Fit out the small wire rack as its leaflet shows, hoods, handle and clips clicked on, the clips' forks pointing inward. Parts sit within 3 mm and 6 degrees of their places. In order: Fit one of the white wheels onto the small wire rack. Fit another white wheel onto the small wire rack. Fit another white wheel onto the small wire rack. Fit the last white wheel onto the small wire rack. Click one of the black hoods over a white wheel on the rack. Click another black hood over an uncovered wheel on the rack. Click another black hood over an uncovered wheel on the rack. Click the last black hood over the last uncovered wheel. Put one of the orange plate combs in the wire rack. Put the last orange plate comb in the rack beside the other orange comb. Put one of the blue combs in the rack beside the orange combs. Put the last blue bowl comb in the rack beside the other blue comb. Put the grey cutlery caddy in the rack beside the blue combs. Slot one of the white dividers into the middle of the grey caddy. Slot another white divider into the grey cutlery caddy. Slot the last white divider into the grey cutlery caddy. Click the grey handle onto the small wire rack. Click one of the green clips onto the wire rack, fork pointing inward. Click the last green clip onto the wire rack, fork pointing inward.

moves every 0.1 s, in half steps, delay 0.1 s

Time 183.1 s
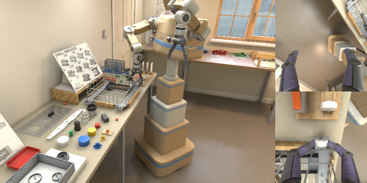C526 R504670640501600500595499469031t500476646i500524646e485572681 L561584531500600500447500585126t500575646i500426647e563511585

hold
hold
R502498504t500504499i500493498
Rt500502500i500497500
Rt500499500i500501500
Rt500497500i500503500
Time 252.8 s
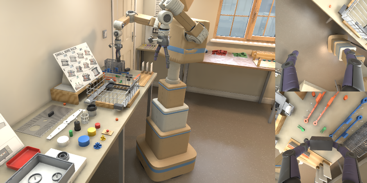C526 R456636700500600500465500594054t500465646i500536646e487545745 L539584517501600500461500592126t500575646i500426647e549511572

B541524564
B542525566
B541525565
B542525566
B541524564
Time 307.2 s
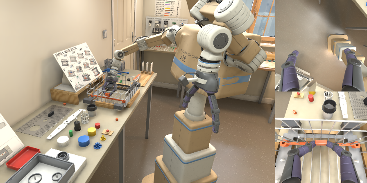C526 R453663573481578441405500531025t500479645i500520646e515581625 L552584382501600500462500592126t500575646i500426647e563511434

R503506500
R503504500
R504502498
hold
hold
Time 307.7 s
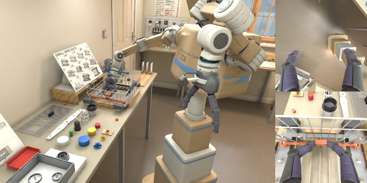C526 R453665573480578441405499531025t500479645i500521646e515583624 L552584382501600500462500592126t500575646i500426647e563511434

Rt500517494i500474489
Rt500504499i500493498
Rt500498500i500501500
R504500498t500496500i500503500
Rt500496500i500504500
hold
Rt500499500i500503500
Ri500502500
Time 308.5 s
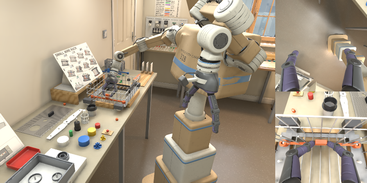C526 R453666573481578441405500531035t500474645i500525646e515583624 L552584382501600500462500592126t500575646i500426647e563511434

R503492500t500499500
R503480500t500499501i500501500
R503464500
R503438497
R503416497t500499500
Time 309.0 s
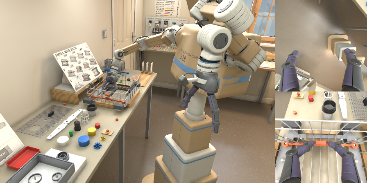C526 R453661573480578441405499531038t500473646i500527646e516581625 L552584382501600500462500592126t500575646i500426647e563511434

R504402498
R506400500
R503402500
R501412499
R504438498
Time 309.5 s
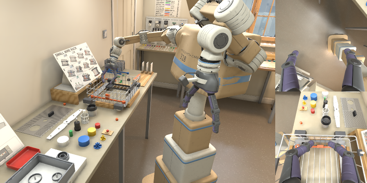C526 R452637573480578441405499531039t500472646i500527646e518571631 L552584382501600500462500592126t500575646i500426647e563511434

R503460497
hold
R504492498
hold
hold
B500499500
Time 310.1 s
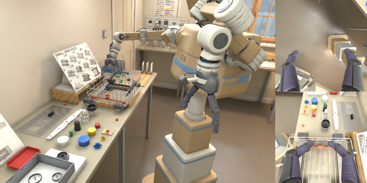C526 R453630573480578441405499531039t500472646i500527646e518568632 L552584382501600500462500592126t500575646i500426647e563511434

B501493498
B503483495
B505471491
B506460488
B507451485
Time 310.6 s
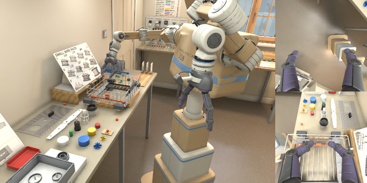C526 R450630579479578442405499532039t500472646i500527646e516568639 L548585387500600501463500593126t500575646i500426647e558511440

B509444483
B510438482
B510434480
B510431479
B510431479
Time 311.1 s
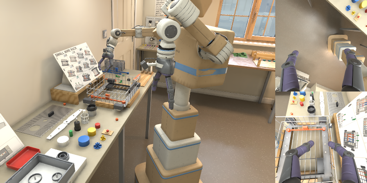C526 R439630615476578443407499538039t500472646i500527646e509568669 L524584417501600500469500595126t500575646i500426647e538511469

B510433480
B509438481
B509444483
B508450485
B506460488
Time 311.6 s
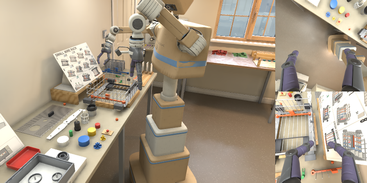C526 R429630655472578444410499544039t500472646i500527646e503568704 L500584452501600500475500597126t500575646i500426647e518511501

B504471491
B503482495
hold
hold
hold
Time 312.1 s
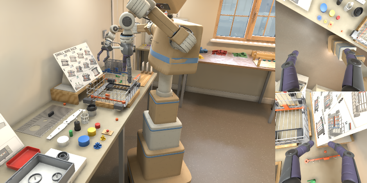C526 R426630671471578445411499547039t500472646i500527646e501568718 L492584466501600500478500598126t500575646i500426647e511511515

hold
hold
R503500503500498500500t500505500i500495500 L503498503
R507500501503490500500
R510502501507482498500t500505500 L504500496
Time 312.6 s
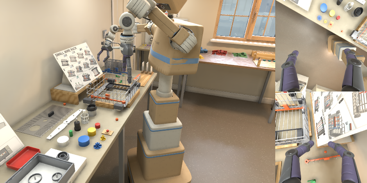C526 R426631671471578445411500546037t500473646i500527646e501568718 L492584466501600500478500598126t500575646i500426647e511511516

R512506505511474497500t500505500i500495500
R513510509512468495500t500501500i500498500
R516512512512464495500t500508497i500487496
R518512510514464496500t500502500i500498500
R518512510515464498500t500509497i500488496
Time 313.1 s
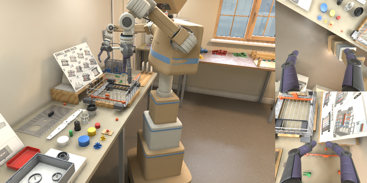C526 R429633673486583446403499524023t500479646i500519646e492568712 L492584466501600500478500598126t500575646i500426647e511511515

R518512510517462499500t500499501i500501501
R515510511516462501500t500498501i500503501
R513510512516464501500
R515512513516464501500
R514512515514466502500i500502501
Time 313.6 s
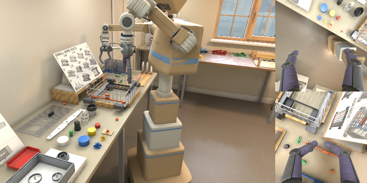C526 R433637677503590456400499490018t500482646i500516646e482563703 L492584466501600500478500598126t500575646i500426647e511511515

R511512515516464503500
R508512515514464505500
R502512515514464505500
R497512516514464505500
R494512513515464508500
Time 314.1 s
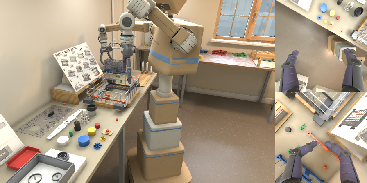C526 R434641682513594469409499460021t500481646i500518647e476560695 L492584466501600500478500598126t500575646i500426647e511511515

R491512510513464509500
R492512509512464508500
R490510505512464508500
R489512503512464511500
R490512502511464512500
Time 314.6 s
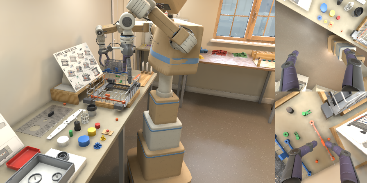C526 R431646686514598484427499432021t500481646i500518647e471560687 L492584466501600500478500598126t500575646i500426647e511511515

R490514502509466511500
R489514503508466512500
R487516502508464512500
R487518502506464514500
R490522502506468514500
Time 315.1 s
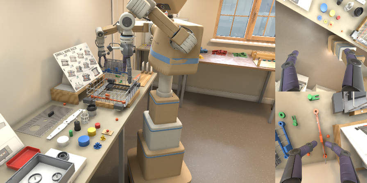C526 R426650687507600496452500412021t500481646i500518647e472561688 L492584466501600500478500598126t500575646i500426647e511511515

R493522502503474511500
R497518500502484507500
R500512500502494504500
R501506499
R504500498
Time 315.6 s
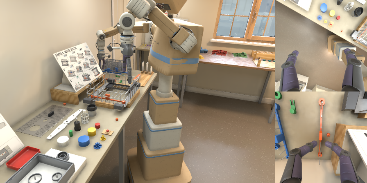C526 R423656688500600500470500404021t500481646i500518647e473563690 L492584466501600500478500598126t500575646i500426647e511511515

R505498497500500500500
hold
R504496498
hold
hold
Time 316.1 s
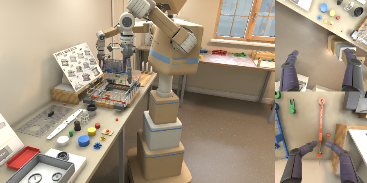C526 R423657688500600500470500404021t500481646i500518647e473563690 L492584466501600500478500598126t500575646i500426647e511511515

L504498498
R506502500
R508512500
R508526500
R506540500
R504546498
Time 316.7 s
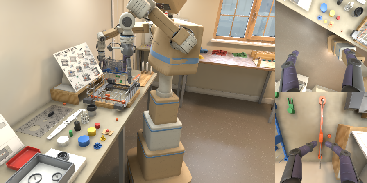C526 R424661688500600500470500404021t500481646i500518647e473565689 L492584466501600500478500598126t500575646i500426647e511511515

R504546498
R504536498501500501500
R504522498
R506510500
R504502498
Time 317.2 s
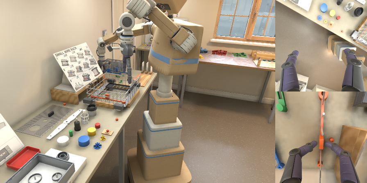C526 R424671688500600500470500404021t500481646i500518647e472573683 L492584465501600500478500598126t500575646i500426647e511511515

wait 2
Rt500502500i500498500
Rt500504500i500495500
Rt500504500
Rt500504500i500495500
Rt500504500i500495500
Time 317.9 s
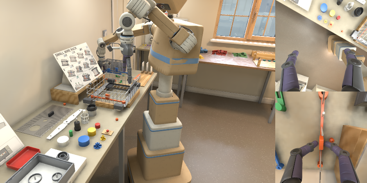C526 R424672688500600500470500404014t500484646i500515647e472574683 L492584465501600500478500598126t500575646i500426647e511511515

Rt500504500i500495500
Rt500502500i500499500
Rt500507497i500489495
Rt500516492i500475487
Rt500525486i500464477
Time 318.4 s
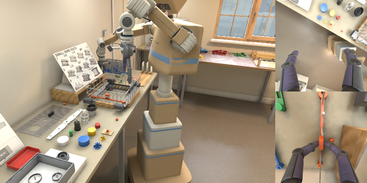C526 R424672688500600500470500404008t500488646i500512647e472574683 L492584465501600500478500598126t500575646i500426647e511511515

Rt500524486i500464477
Rt500524486
Ri500464477
R507486498
R507470498
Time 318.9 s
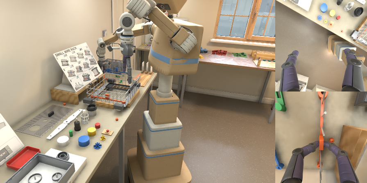C526 R424672688500600500471500404005t500489645i500511646e472574683 L492584465501600500478500598126t500575646i500426647e511511515

R510446495
R518420492
R536412484
R555412474
R574424462
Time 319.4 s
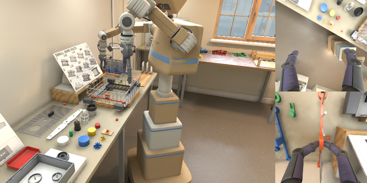C526 R428656686499600500470500404005t500489645i500511646e476564694 L492584466501600500478500598126t500575646i500426647e511511515

R587438454
R592452445
R593464438
R590468430
R585468426
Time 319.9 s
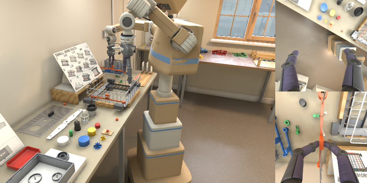C526 R450643673498600501471500404005t500489645i500511646e486557708 L492584466501600500478500598126t500575646i500426647e511511515

R579470421
R575470414
R564470407
R554470401
R541470397
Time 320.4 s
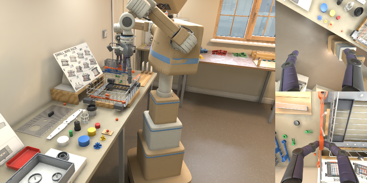C526 R467635652498600500471500404005t500489645i500511646e481555702 L492584465501600500478500598126t500575646i500426647e511511515

R532470395
R520468391
R507470391
R494470393
R486470393
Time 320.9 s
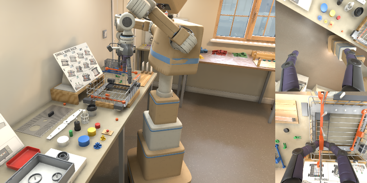C526 R471628624499600501470500404005t500489645i500511646e468548676 L492584465501600500478500598126t500575646i500426647e511511515

R477470396499500499500
R469470397
R462478402
R459490404
R463512421
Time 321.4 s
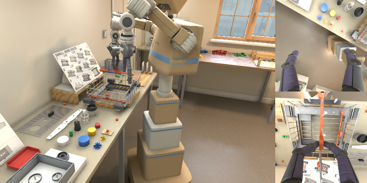C526 R463622597501600501470501405005t500489645i500511646e466542650 L492584465501600500478500598126t500575646i500426647e511511515

R467534438
R478562462
R486586482
R496604496
R499610504
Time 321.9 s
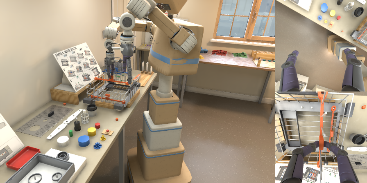C526 R457636584501600501470501405005t500489645i500511646e468549634 L492584465501600500478500598126t500575646i500426647e511511516

R503600505
R503582505
R502556504
R500530506
R502512504
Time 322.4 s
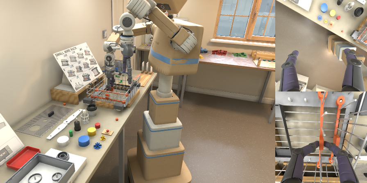C526 R457657584500600500470501404005t500489645i500511646e469564631 L492584465501600500478500598126t500575646i500426647e511511515

R503504505
hold
R502498504
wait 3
R502498504499500501500
R500498503496500502500
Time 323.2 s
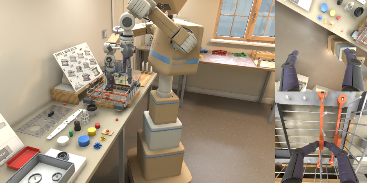C526 R457659584500600500470500404005t500489645i500511646e469566631 L492584465501600500478500598126t500575646i500426647e511511515

R499498504493500502500
R499496504492500503500
R499498504492500503500
R500500503
R501502501
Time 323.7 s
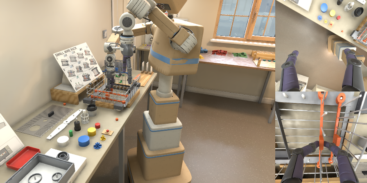C526 R456659585498600495470495405005t500489645i500511646e468566635 L492584465501600500478500598126t500575646i500426647e511511515

R503504503
R503508503
R502508504
R502508504
R501506501
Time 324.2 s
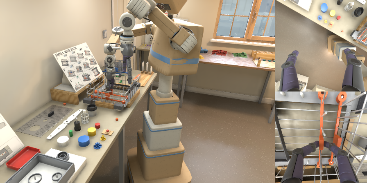C526 R456661585498600494471494405005t500489645i500511646e468568636 L492584465501600500478500598126t500575646i500426647e511511515

R501506501
R503506503
R502508504
R502508504
R503506503
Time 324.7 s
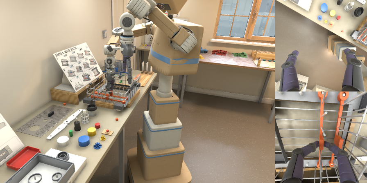C526 R456664584498600494471494405005t500489645i500511646e469569635 L492584465501600500478500598126t500575646i500426647e511511515

hold
R503496503
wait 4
Rt500517492i500473486
Rt500505498i500491497
Rt500499500i500501500
Rt500497500i500503500
Rt500496500i500505500
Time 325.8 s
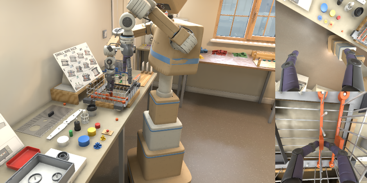C526 R456664585498600494471494405008t500488645i500512647e469570635 L492584465501600500478500598126t500575646i500426647e511511515

hold
Ri500504500
Rt500498500
Rt500498501
Rt500498501
R500494503t500498501
